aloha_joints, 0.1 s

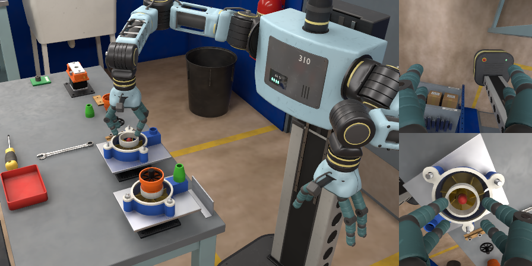R joints 102 62 -103 106 94 -86 84, 465 -281 981, 0 -1 -100, 75 -66 1, 45, tips 18 -31 131, 19 30 131, -19 30 131, -19 -31 131. L joints 128 84 -116 124 -80 97 -50, 372 334 1045, 0 0 -100, 0 -100 0, 112, tips 19 66 131, 19 -66 131, -19 -66 131, -19 66 131. Torso joints 710. Base. Camera 1029 686 1682, -55 -64 -54, -77 64 3
[2.240, 1.460, -2.032, 2.165, -1.397, 1.700, -0.870, 1.00, 0.019, 0.066, 0.131, 0.019, -0.066, 0.131, -0.019, -0.066, 0.131, -0.019, 0.066, 0.131, 1.772, 1.087, -1.799, 1.849, 1.639, -1.502, 1.471, 0.40, 0.018, -0.031, 0.131, 0.019, 0.030, 0.131, -0.019, 0.030, 0.131, -0.019, -0.031, 0.131, 0.710, 0.000, 0.000, 0.000]

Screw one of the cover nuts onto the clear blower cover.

[2.239, 1.458, -2.032, 2.163, -1.396, 1.700, -0.870, 1.00, 0.019, 0.066, 0.131, 0.019, -0.066, 0.131, -0.019, -0.066, 0.131, -0.019, 0.066, 0.131, 1.807, 1.125, -1.806, 1.803, 1.659, -1.623, 1.577, 0.35, 0.018, -0.029, 0.130, 0.019, 0.028, 0.130, -0.019, 0.028, 0.130, -0.019, -0.028, 0.131, 0.710, 0.000, 0.000, 0.000]
